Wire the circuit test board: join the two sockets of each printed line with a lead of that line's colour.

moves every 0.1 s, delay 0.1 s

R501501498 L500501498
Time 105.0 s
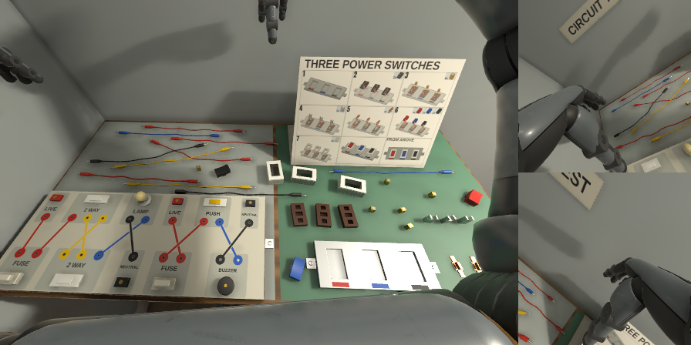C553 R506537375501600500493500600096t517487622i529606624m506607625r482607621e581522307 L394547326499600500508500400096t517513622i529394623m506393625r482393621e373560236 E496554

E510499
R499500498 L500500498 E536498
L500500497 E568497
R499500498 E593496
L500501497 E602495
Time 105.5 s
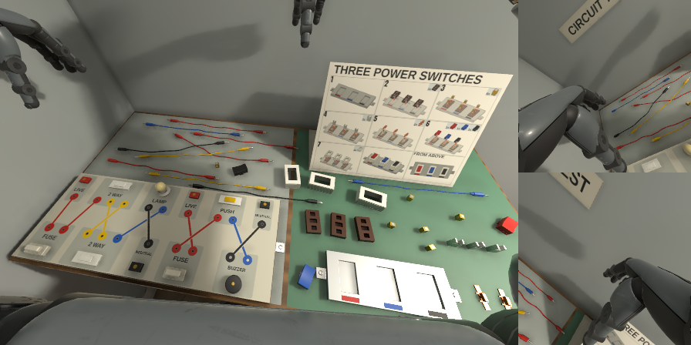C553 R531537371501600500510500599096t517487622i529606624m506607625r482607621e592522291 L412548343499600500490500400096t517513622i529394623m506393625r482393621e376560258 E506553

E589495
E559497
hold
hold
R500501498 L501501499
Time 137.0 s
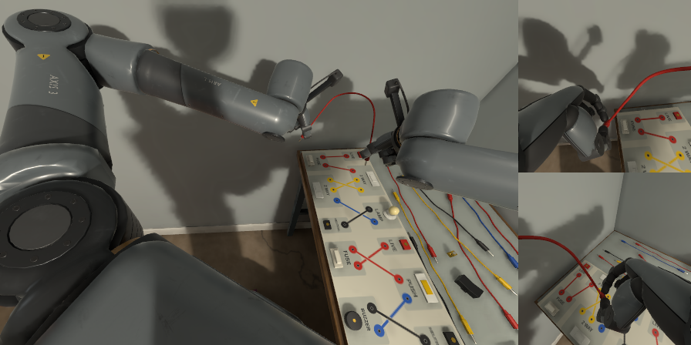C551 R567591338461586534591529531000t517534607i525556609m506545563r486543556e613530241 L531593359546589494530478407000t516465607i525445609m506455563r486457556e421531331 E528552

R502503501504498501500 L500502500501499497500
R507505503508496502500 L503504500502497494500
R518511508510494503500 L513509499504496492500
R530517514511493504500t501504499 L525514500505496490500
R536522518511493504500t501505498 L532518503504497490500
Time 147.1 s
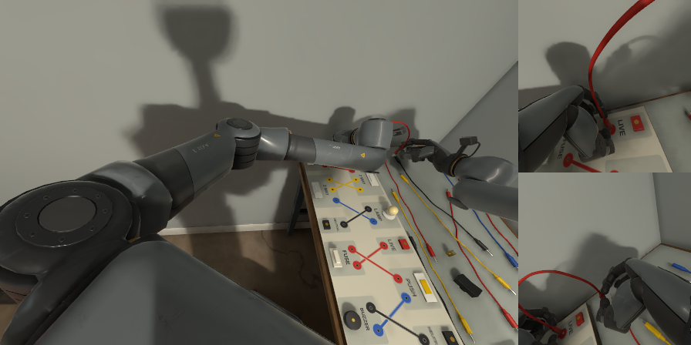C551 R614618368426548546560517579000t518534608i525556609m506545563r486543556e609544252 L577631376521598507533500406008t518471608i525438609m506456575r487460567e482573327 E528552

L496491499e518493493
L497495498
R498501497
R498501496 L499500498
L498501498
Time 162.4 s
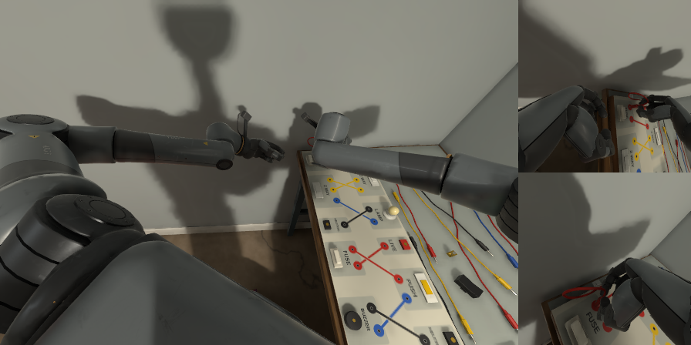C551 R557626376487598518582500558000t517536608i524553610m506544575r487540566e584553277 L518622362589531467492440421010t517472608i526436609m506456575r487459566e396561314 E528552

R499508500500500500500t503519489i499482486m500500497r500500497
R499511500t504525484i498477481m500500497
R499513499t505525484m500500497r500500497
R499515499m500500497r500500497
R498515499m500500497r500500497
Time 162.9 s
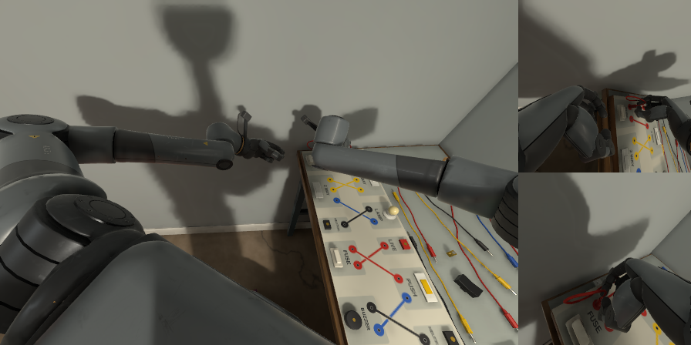C551 R557628376487597519582499558000t516536607i524553610m506544571r487540563e584555278 L518622363589531467491440421010t517472608i526436609m506456575r487459566e396561314 E528552

R498518499m500500497r500500497
hold
Rm500500497r500501497
hold
Rm500500497
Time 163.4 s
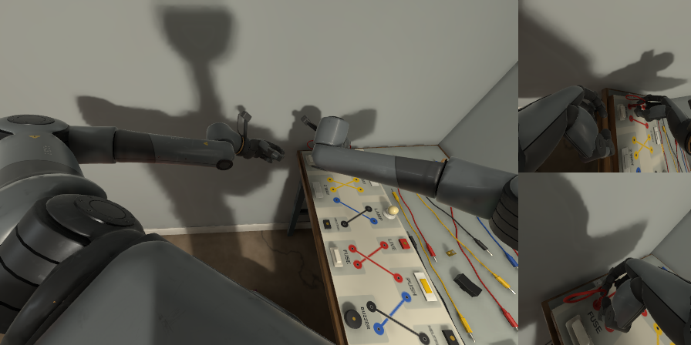C551 R558628377487597519582499558000t516536607i524553609m506544566r487541558e584556278 L518622363589531467491440421010t517472608i526436609m506456575r487459566e396561315 E528552

R498516499r500501499
R498510499t504518490i499484487m500500501r500500502
R498501499t502504498i500499496m500500506r500499505
R501489497498501501500t501493501i501510499m500498508r500499505 L498500502502502501500
R504475495498503503500t501490502i501512500m500499507r500499506e515485492 L498497500505504502500
R505462491497504504500t500490501i501511502m500501505r500500505e518476488 L500494498508507504500
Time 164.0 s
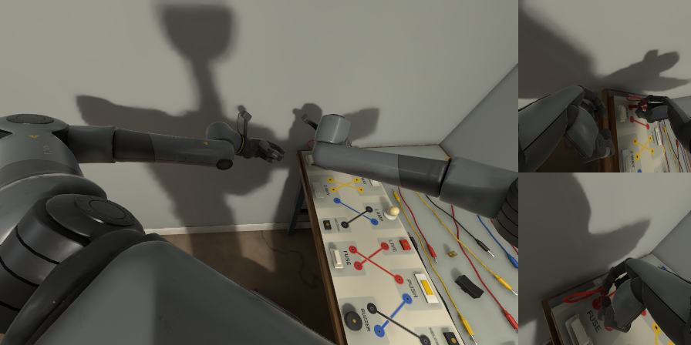C551 R558626375487598517582501557000t517536607i525555607m506543570r487540562e585554276 L518622362589532467491440420010t517472608i526436609m506456575r487459566e396561313 E528552

R507458488496504504500t500496500i500504501e520477487 L501491497511509506500
R508458488496504504500e521479484 L504489497514509507500
R508462487496504504500e518481485 L506488496514509506500
R508465486496505504500e517483484 L508487495514510506500
R508467484496505504500e517486483 L510486495514510506500
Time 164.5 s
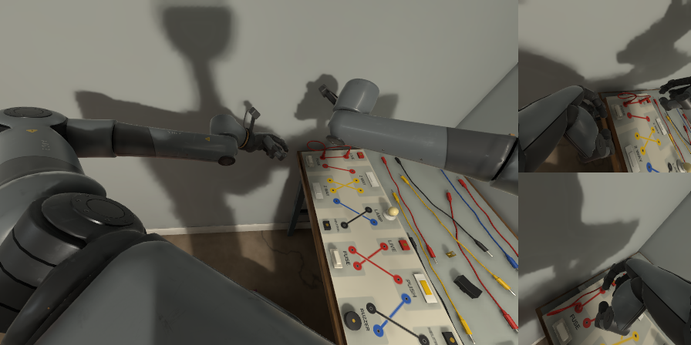C551 R562605369480597513586511550010t517528608i526565609m506544575r487540566e592542272 L520617361579548462484457411010t517472608i526436609m506456575r487459566e397558315 E528552

R508469483496504504500e517486482 L512484495514509506500
R509473482496504503500 L514484495514509506500
R509475482496505502500 L516484495514509506500
R509477481496505502500 L517484496514509506500
R510480480497504503500 L518483498514508506500e529508522
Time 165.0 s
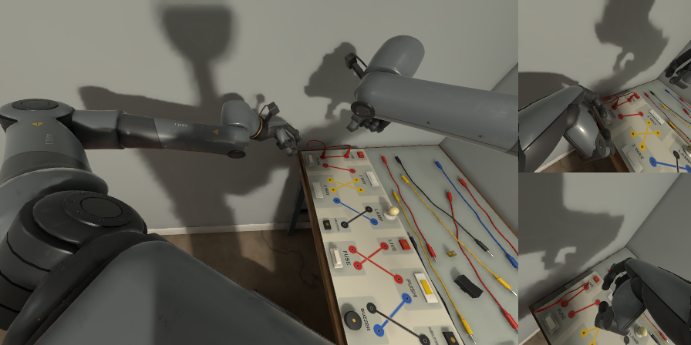C551 R568588360475596509589519542010t517528608i526565609m506544575r487540566e598533265 L528609359565567465471479407010t517472608i526436609m506456575r487459566e401557319 E528552

R511482479497504502500 L519483498514508506500e532507523
R512484478497505502500 L521483499514509506500e536506524
R512487478497505501500 L521484501514509506500
R512489478497504501500 L522483503515508506500
R512491478497504501500 L522484504515508506500
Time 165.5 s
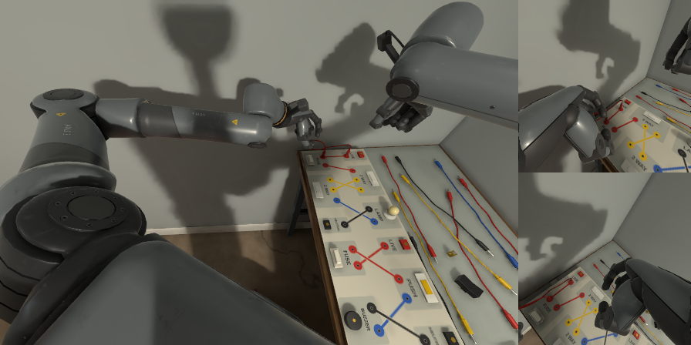C551 R575578348472596507591525533010t517528608i526565609m506544575r487540566e605528256 L540599359550583475456500410010t517472608i526436609m506456575r487459566e411557327 E528552

R512492478497505501500e512496477 L523485505515508506500
R513494478497505500500e512496475 L523486506514508506500
R513496478498504500500 L522486507514508506500
R512498479498504500500 L522487508515508506500
R512500480498505500500 L522487509515507506500
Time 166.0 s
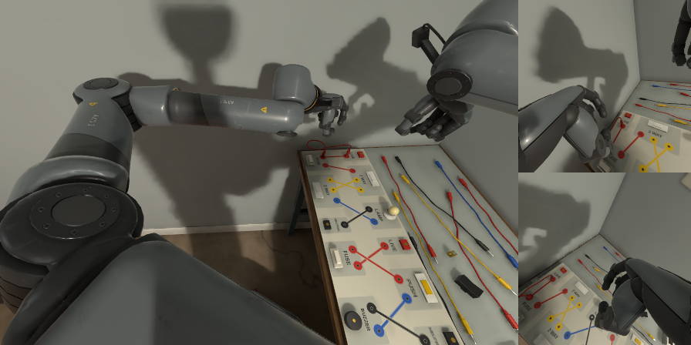C551 R583574336471595505593527524010t517528608i526565609m506544575r487540566e610525245 L553591363537593493442517420010t517472608i526436609m506456575r487459566e425555334 E528552

R512501481498505499500 L521488510515507506500
R511502482498505499500 L519489510515508506500
R509503483499505499500 L518491510515508506500
R508505485499505499500 L517492511515507506500
R507507487499505498500 L515493510515507506500e540492504
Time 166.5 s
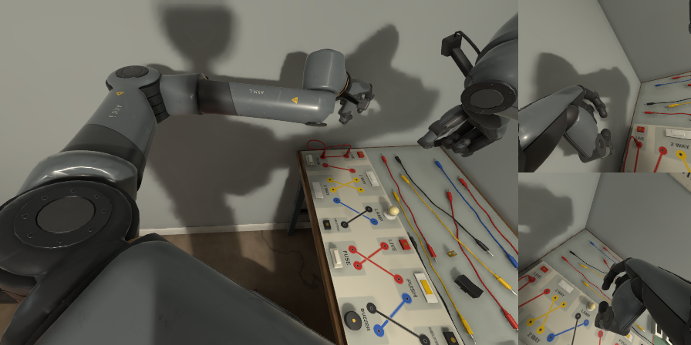C551 R590575326472596506595527514010t517528608i526565609m506544575r487540566e613525236 L565585369525596516428529437010t517472608i526436609m506456575r487459566e439552338 E528552

R506508490499505498500 L513494509515507506500e538491503
R503509493499504498500 L511496509514507506500e536493502
R501508495500504498500 L508497508515507507500
R499506498500503498500 L505498505514507507500
R498504499500502499500 L502499502512505505500
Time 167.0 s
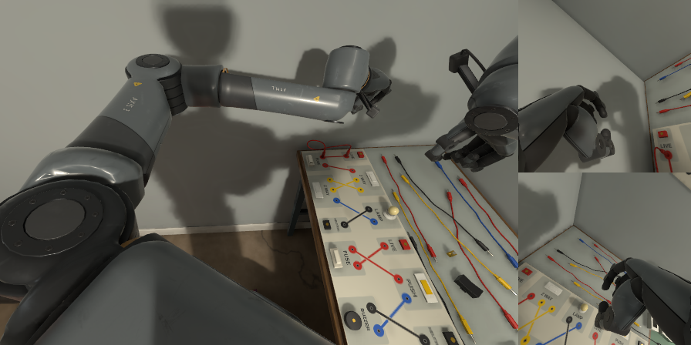C551 R594579321476597507597524505010t517528608i526565609m506544575r487540566e614526232 L573581375516590539416534457010t517472608i526436609m506456575r487459566e448548339 E528552

L500499501509504504500
L498500500505502502500
hold
L497501500500500500500
hold
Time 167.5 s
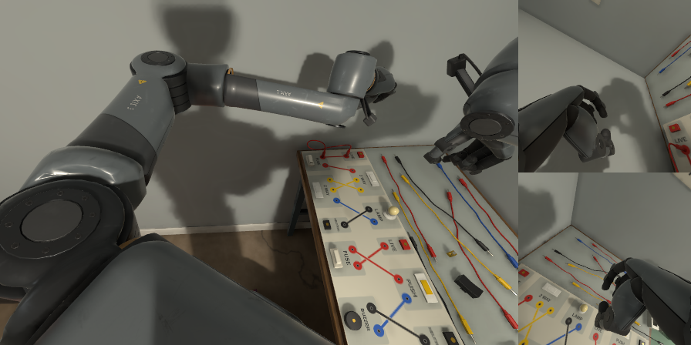C551 R594580321477597508597523504010t517528608i526565609m506544575r487540566e614526232 L574580376513585551412533467010t517472608i526436609m506456575r487459566e450547339 E528552

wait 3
R497500500
hold
R497500500
R497500500
hold
hold
B500500495
B501500482
L499501499 B502500463
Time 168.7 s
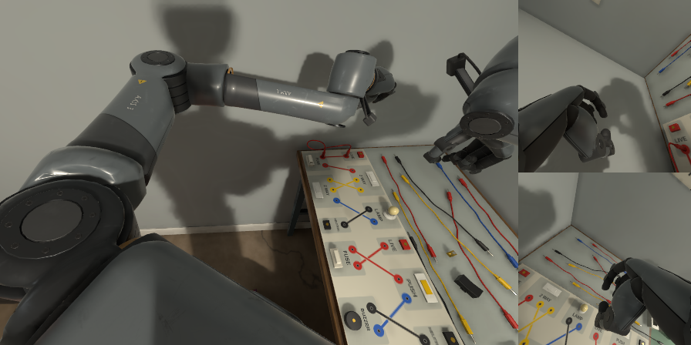C551 R594580321477597508597523504010t517528608i526565609m506544575r487540566e614526233 L574581376513585551412533467010t517472608i526436609m506456575r487459566e450547339 E528552

R500500498 L501501498 B503500447
B504500438
L500501498 B503500438
B502500445
B501501460
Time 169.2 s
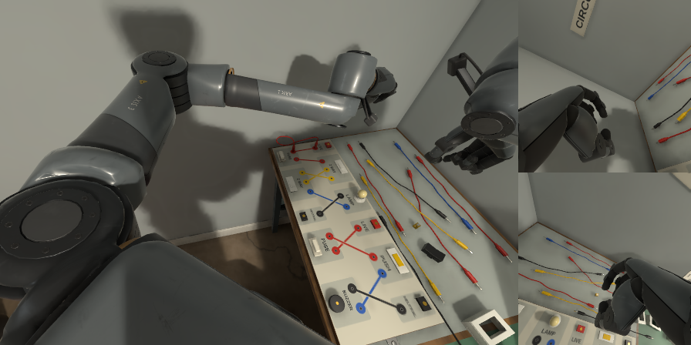C551 R594580321477597507597523504010t517528608i526565609m506544575r487540566e614526232 L575581376513585551412533467010t517472608i526436609m506456575r487459566e450547339 E528552

L494499500 B500501479
R495500501
R496501502 L495501502
R497501502
hold
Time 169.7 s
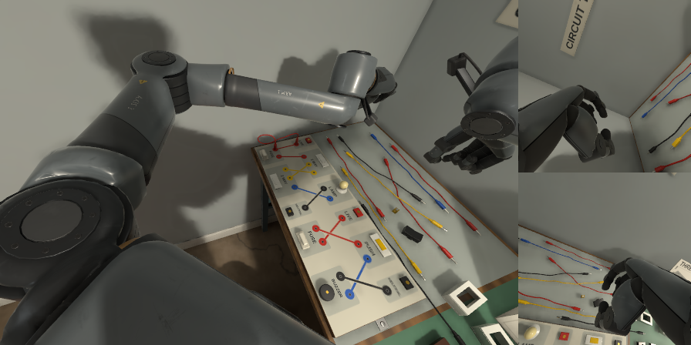C551 R594580321477597508597523504010t517528608i526565609m506544575r487540566e615526232 L574580376513585551412533467010t517472608i526436609m506456575r487459566e451547339 E528552

hold
hold
hold
hold
hold
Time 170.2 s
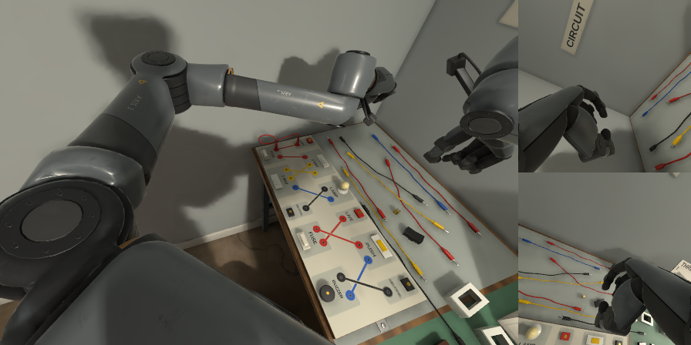C551 R594580321477597508597523504010t517528608i526565609m506544575r487540566e614526233 L574581376513585551412533467010t517472608i526436609m506456575r487459566e450547339 E528552

R498505498497501497500t500499500i500501500 L497506502497499502500 B500500500
R498511497494502493500t500493501i501507500 L496513507493497504500
R497522497492502492500t500488500i501512500 L494526517492497504500
R497533496491502492500t500486505i501515506 L493537525491497504500
R499539495492501492500t500484511i501516513 L493543529491497504500
